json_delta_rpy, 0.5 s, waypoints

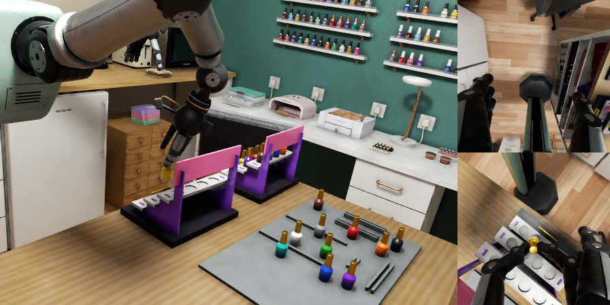R 282 -373 1010, -24 26 -94, 76 65 -1, 9, tips 0 -14 144, 23 80 145, 0 12 146, -23 81 144. L 585 79 1158, 0 0 -100, 0 -100 0, 126, tips 0 76 145, 23 -74 147, 0 -74 147, -23 -74 147. Base. Camera -410 -1034 1397, 77 54 -34, 61 -78 14

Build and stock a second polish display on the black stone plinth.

{"right": {"position": {"x": -1.0, "y": 1.4, "z": -39.2}, "rotation": {"roll": -0.3, "pitch": -0.3, "yaw": -0.5}, "grip": 0.00, "thumb": {"thumb_x": 0.0, "thumb_y": 11.9, "thumb_z": -5.0}, "index": {"index_x": 0.0, "index_y": -0.3, "index_z": 0.1}, "middle": {"middle_x": 0.0, "middle_y": -18.8, "middle_z": -8.8}, "ring": {"ring_x": 0.0, "ring_y": -0.1, "ring_z": 0.0}}, "left": {"position": {"x": -0.5, "y": 0.5, "z": 0.2}}}
